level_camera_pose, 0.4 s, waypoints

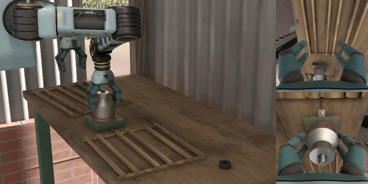R -138 510 1522, 0 100 0, -89 0 -45, 79, tips 19 -47 131, 19 48 131, -19 48 131, -19 -48 131. L -293 429 1780, 1 100 0, 82 0 57, 76, tips 19 46 131, 19 -46 131, -19 -46 131, -19 46 132. Base. Camera 599, -1 29 96, 100 2 0
R465628630500600500411500455079t500500500i500500500m500500500r500500500 L427607695501600500582500557076t500500500i500500500m500500500r500500500 B500500500

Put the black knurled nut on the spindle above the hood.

R476621611499600502411500455097t500491500i500509500m500508500r500491500 L427607695500600500582500558077t500501500i500499500 B499500500
